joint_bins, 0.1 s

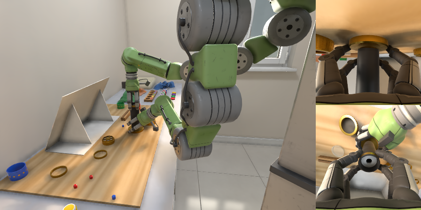R joints -31 52 12 43 50 -135 -65, 595 113 947, 0 -1 -100, -83 55 0, 26, tips 20 -19 145, 18 23 145, -18 23 145, -18 -19 145. L joints -24 -8 24 83 122 72 120, 602 116 836, 74 26 -62, -33 94 0, 80, tips 19 48 147, 18 -48 146, -18 -25 145, -18 24 145. Torso joints 713. Base. Camera -160 513 1260, 76 -56 -34, -60 -80 -2

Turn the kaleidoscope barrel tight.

128 127 134 122 126 131 169 22 128 128 128 128 128 128 128 128 128 128 128 128 128 128 128 128 128 128 128 131 128 129 128 128 126 128 128 127 128 128 129 128 128 128 128 128
